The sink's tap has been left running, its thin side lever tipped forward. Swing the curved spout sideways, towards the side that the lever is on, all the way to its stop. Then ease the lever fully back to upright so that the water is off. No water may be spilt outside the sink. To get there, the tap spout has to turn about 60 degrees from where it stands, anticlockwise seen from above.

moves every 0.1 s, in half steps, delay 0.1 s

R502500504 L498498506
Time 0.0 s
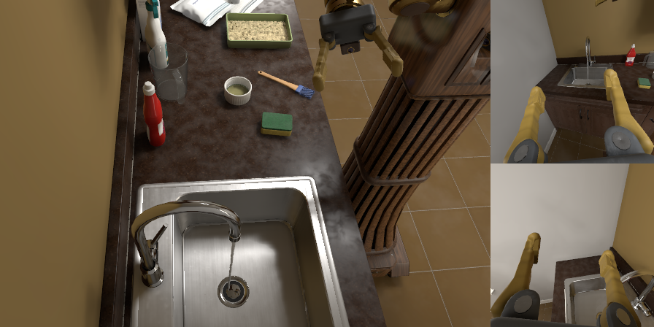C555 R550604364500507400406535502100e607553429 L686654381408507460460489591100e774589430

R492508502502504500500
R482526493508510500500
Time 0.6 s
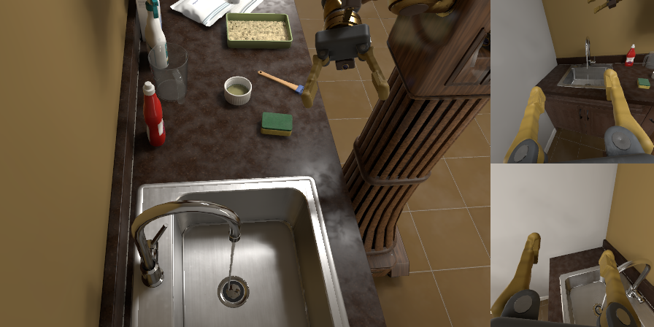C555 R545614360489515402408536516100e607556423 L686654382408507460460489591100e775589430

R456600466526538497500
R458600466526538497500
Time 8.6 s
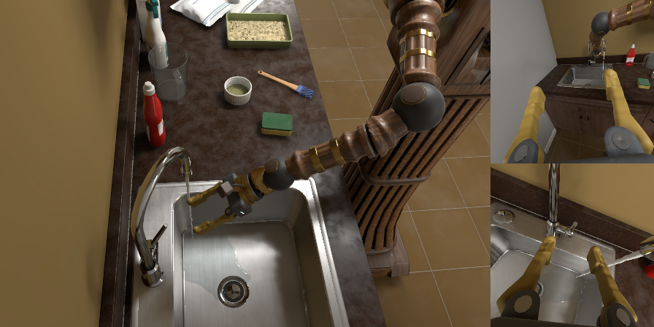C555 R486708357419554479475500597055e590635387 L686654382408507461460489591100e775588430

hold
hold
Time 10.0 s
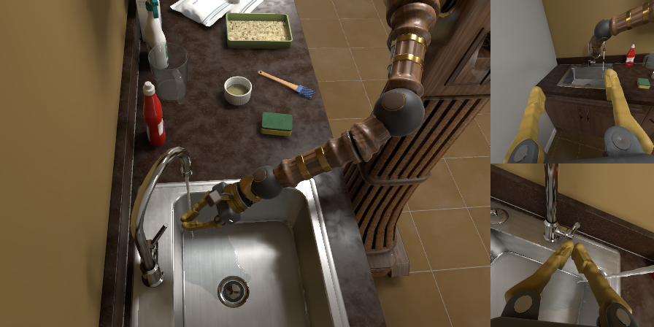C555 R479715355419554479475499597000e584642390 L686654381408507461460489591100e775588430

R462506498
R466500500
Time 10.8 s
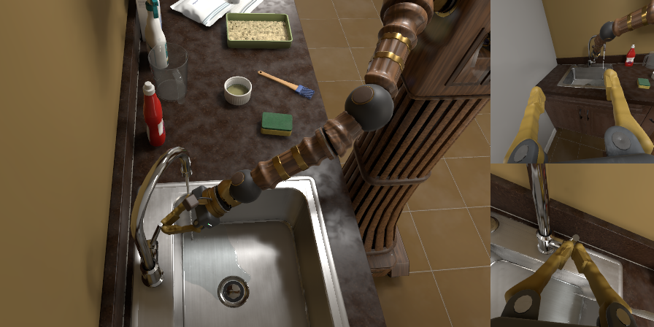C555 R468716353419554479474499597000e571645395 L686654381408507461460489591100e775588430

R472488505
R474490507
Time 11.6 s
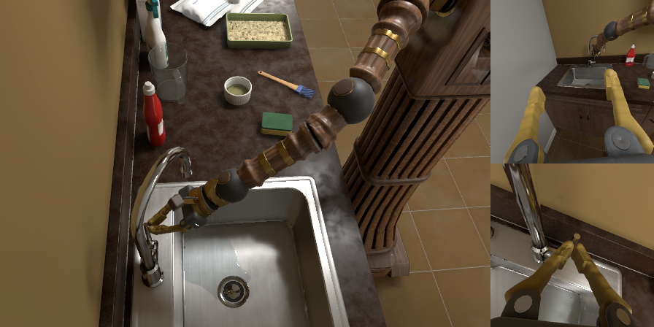C555 R462714352419554479474500597000e563646399 L686654382408507461460488591100e775589430

hold
hold
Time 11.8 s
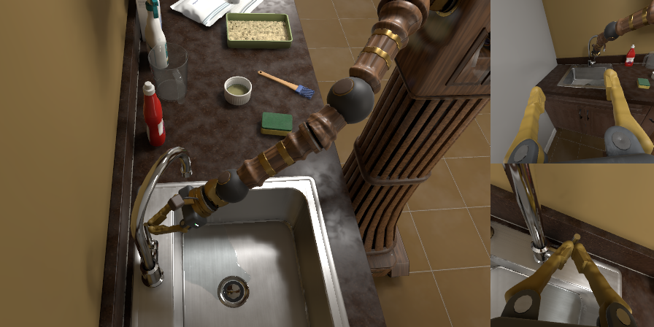C555 R461714352419554479474500597000e562646400 L686654382408507461460489591100e775589430

hold
R513488513500500498540
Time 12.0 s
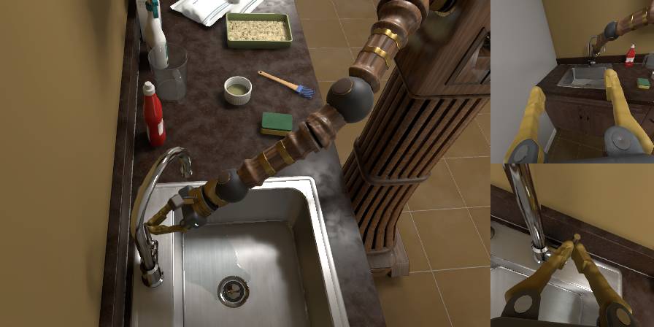C555 R461714352419555479474500597000e562646399 L686654382408507461460489591100e775589430

R543482514500500496540
R579470516502500494540
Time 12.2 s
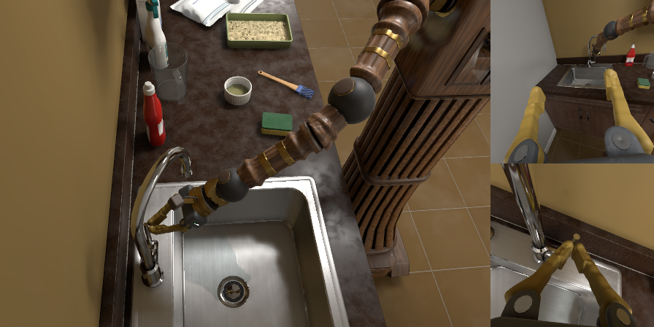C555 R462714352419555479475500597005e563645399 L686654381408507461460489591100e775589430

R605456515502500494540 L504500506
R615444518502500492524
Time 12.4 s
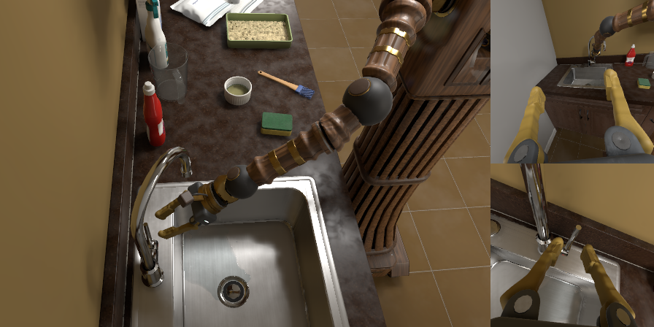C555 R470712353420557479474500597039e569640394 L685654381408507461460489591100e775589430

R615440520502500492500
R611434524502500492500
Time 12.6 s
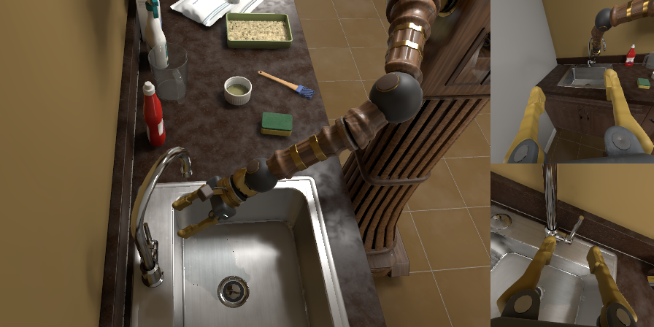C555 R480707354422559479474500597056e578632390 L686654381408507461460488591100e775589430

R609430524502502492500
R603426523502502492500
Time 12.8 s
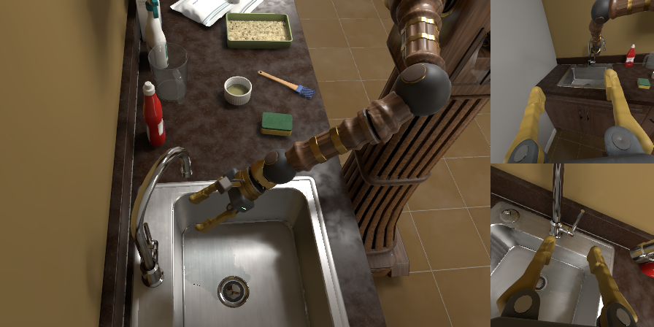C555 R490701356423560479474500597056e587623387 L685654381408507461460489591100e775589430

R591432523502502492500
R569444520
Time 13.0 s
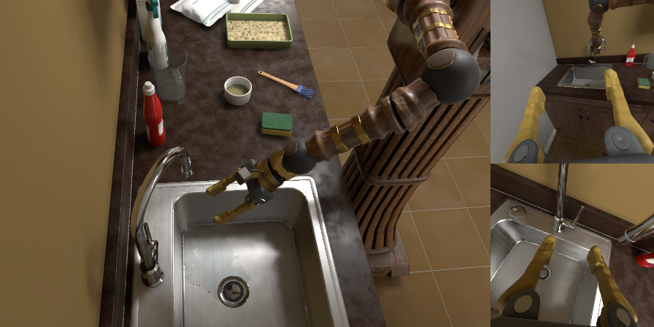C555 R497696358424562480474500597056e595614387 L686654381408507461460489591100e775589430

R547458516502500496500
R527476511
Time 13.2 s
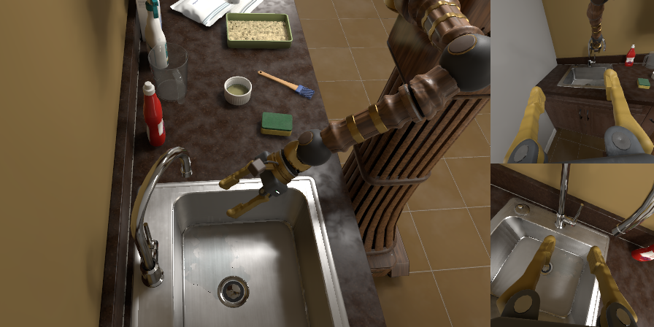C555 R505690359425564480474500597056e600607388 L686654381408507461460489591100e775589430

R512488507
hold
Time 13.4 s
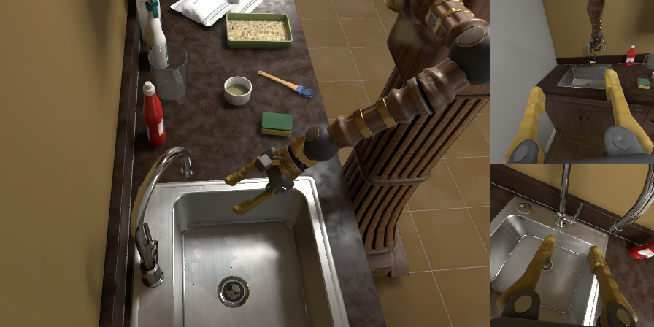C555 R507688360426564480474500597056e603604388 L686654382408507461460489591100e775589430

hold
hold
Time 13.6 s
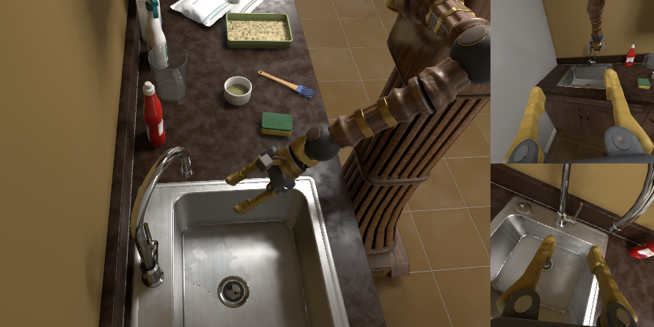C555 R507688360426564480474500597056e603603388 L686654381408507461460489591100e775589430

hold
R500498504
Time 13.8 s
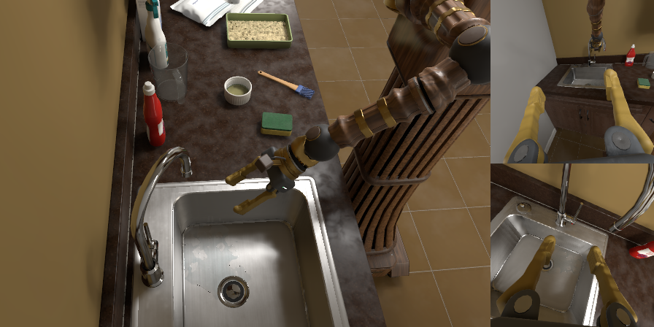C555 R507688360426564480474500597056e603603388 L686654381408507461460489591100e775589430

hold
R500500504
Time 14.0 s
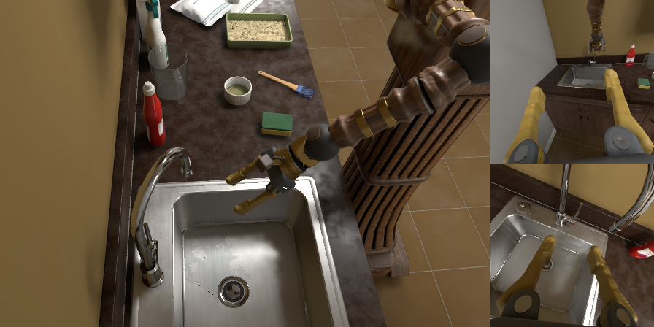C555 R507688360426564481474500597056e603603388 L686654381408507461460489591100e775589430

hold
hold
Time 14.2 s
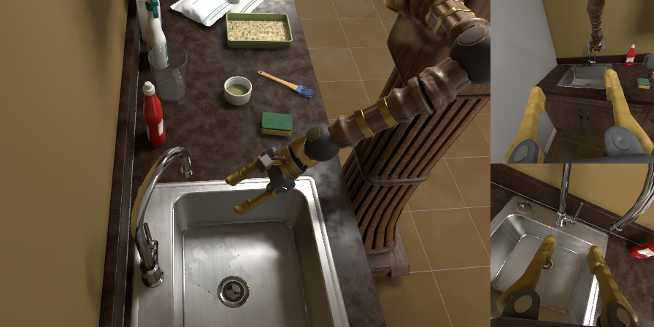C555 R507688360426564481474500597056e603603388 L686654381408507461460489591100e775589430

R500498504
hold
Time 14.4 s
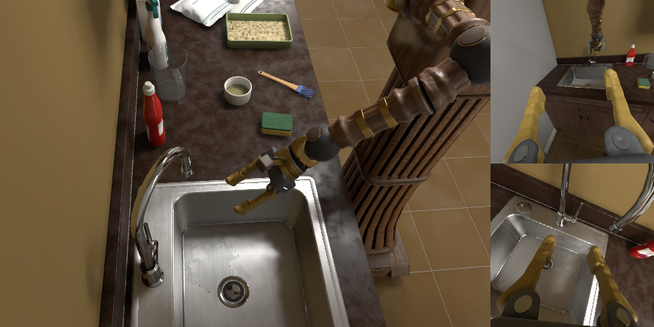C555 R507688360426564481474500597056e603603388 L686654381408507461460489591100e775589430

hold
hold
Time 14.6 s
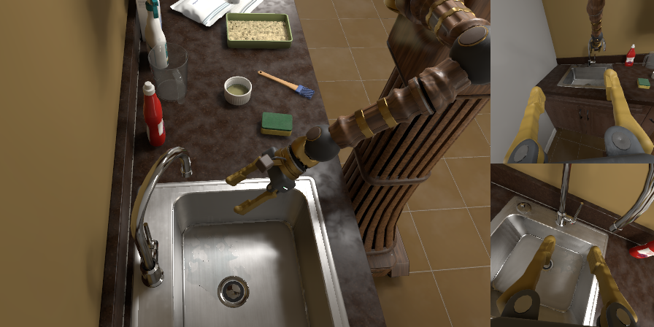C555 R507688360426564481474500597056e603603388 L686654381408507461460489591100e775589430

hold
hold
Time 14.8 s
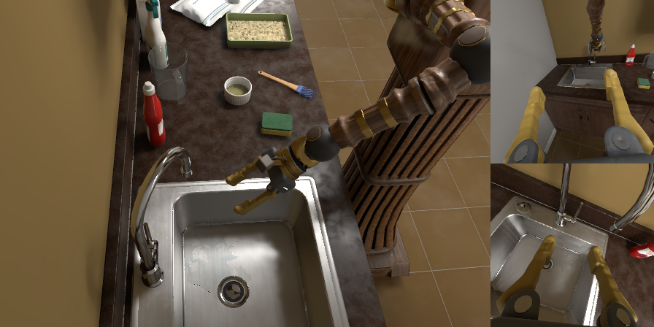C555 R507688360426564481474500597056e603603388 L686654381408507461460489591100e775589430

hold
hold
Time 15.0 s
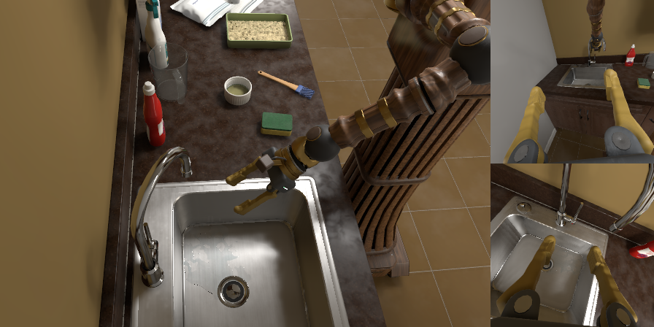C555 R507688360426564481474500597056e603603388 L686654381408507461460489591100e775589430

hold
hold
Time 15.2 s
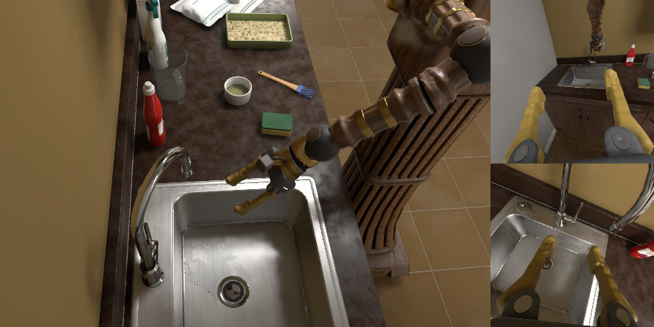C555 R507688360426564481474500597056e603603388 L686654381408507461460489591100e775589430

hold
hold
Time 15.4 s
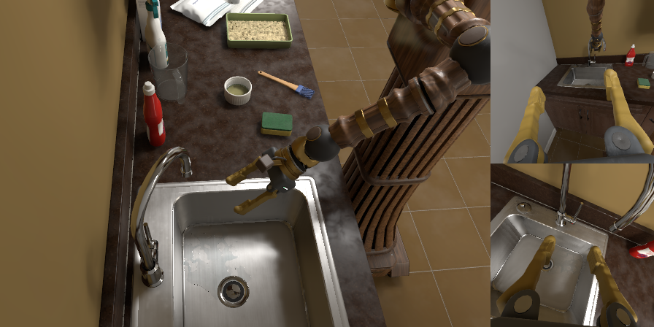C555 R507688360426564481474500597056e603603388 L686654381408507461460489591100e775589430

hold
hold
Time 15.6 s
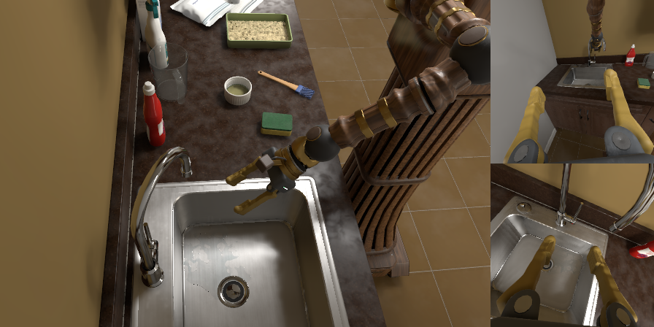C555 R507688360426564481474500597056e603603388 L686654381408507461460489591100e775589430

done
